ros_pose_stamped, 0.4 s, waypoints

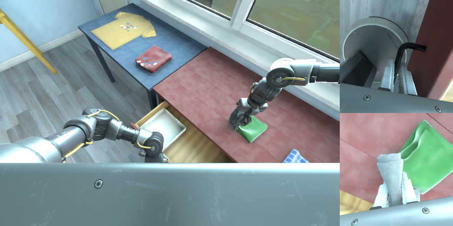R 450 -371 877, 0 0 -100, -3 -100 0, 16. L 222 63 699, 1 0 -100, 70 -71 1, 10. Base. Head 0 61. Camera 116 0 1510, 48 0 -88, 0 -100 0
right_pose: {position: {x: 0.4502, y: -0.3714, z: 0.8771}, orientation: {x: 1.000, y: -0.015, z: -0.002, w: 0.001}}
right_gripper: {position: 0.0165}
left_pose: {position: {x: 0.2223, y: 0.0632, z: 0.6990}, orientation: {x: 0.925, y: 0.379, z: 0.006, w: 0.004}}
left_gripper: {position: 0.0098}
base: {forward: 0.0000, left: 0.0000, turn_left: 0.000}
head: {pan: 0.001, tilt: 1.071}

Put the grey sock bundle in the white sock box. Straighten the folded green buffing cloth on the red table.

right_pose: {position: {x: 0.4497, y: -0.3713, z: 0.8775}, orientation: {x: 1.000, y: -0.013, z: -0.001, w: 0.001}}
right_gripper: {position: 0.0089}
left_pose: {position: {x: 0.2184, y: 0.0640, z: 0.6978}, orientation: {x: 0.925, y: 0.379, z: 0.000, w: 0.002}}
left_gripper: {position: 0.0253}
base: {forward: -0.0002, left: 0.0000, turn_left: 0.000}
head: {pan: -0.001, tilt: 1.071}
